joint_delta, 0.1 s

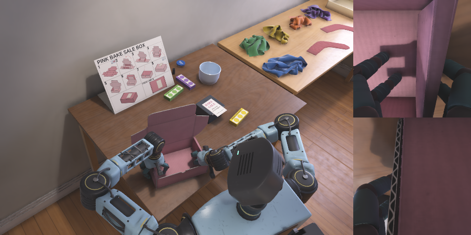R joints 89 39 -111 130 34 -82 15, 456 -104 33, 65 -4 -76, 6 100 0, 9, tips 18 -16 130, 19 10 128, -19 10 128, -19 -15 129. L joints 91 37 -102 101 88 -77 -29, 465 120 17, 2 -1 -100, 5 100 -1, 54, tips 18 30 131, 19 -41 131, -19 -24 130, -19 30 131. Torso joints 596. Base. Camera -149 364 1093, 60 -32 -73, -41 -91 7

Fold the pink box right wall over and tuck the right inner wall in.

R497501490504466492511526t500484500i500519502m500519502r500483501 L507512502505503491489509t500506500i500496500m500493500r500506500
